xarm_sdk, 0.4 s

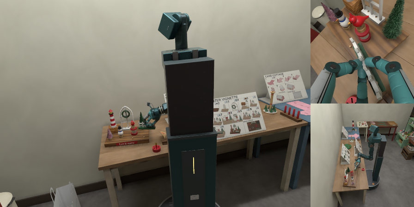R 316 237 153, 27 62 -74, 35 -78 -52, 4, tips 0 -9 151, 13 7 152, -6 4 151. Base. Camera -922 157 783, 93 0 -36, -4 -99 -10
arm.set_servo_cartesian([315.9, 237.4, 153.2, -144.8, -25.6, 7.5])
arm.set_gripper_position(21)
arm.move_thumb(0.0, -8.7, 150.6)
arm.move_index(12.5, 7.2, 152.1)
arm.move_middle(-6.2, 3.6, 151.1)
base.move(0.0, 0.0, 0.0)

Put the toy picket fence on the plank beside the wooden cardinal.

arm.set_servo_cartesian([284.8, 324.5, 117.9, -144.2, -25.3, 20.8])
arm.set_gripper_position(0)
arm.move_thumb(1.0, -3.4, 148.5)
arm.move_index(-9.5, -1.8, 139.0)
arm.move_middle(7.9, 2.5, 143.9)
